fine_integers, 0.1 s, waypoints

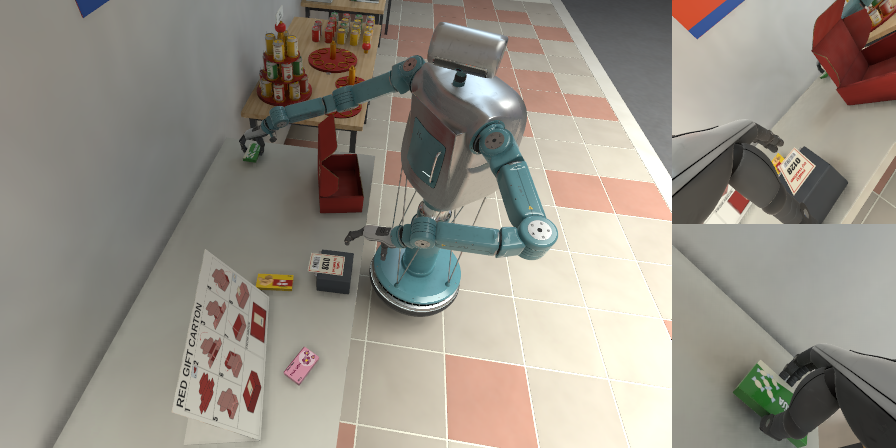R 662 -494 815, 10 -7 -99, 83 -54 12, 54, tips 15 14 124, 21 82 125, 4 83 125. L 496 269 952, 19 -18 -97, -69 68 -26, 96, tips 15 13 123, 21 -106 124, 4 -107 125. Base. Camera 910 913 1912, -29 -60 -75, -92 39 4
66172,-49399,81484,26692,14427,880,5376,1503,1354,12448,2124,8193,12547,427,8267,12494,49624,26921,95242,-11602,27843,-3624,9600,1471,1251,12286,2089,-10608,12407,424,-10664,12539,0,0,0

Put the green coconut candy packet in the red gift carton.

66229,-49398,83893,26700,14406,882,3920,1525,2274,12344,2109,7544,12518,425,7922,12435,49532,26947,95305,-11586,27835,-3776,9600,1470,1257,12295,2084,-10576,12430,418,-10618,12501,-25,6,-4
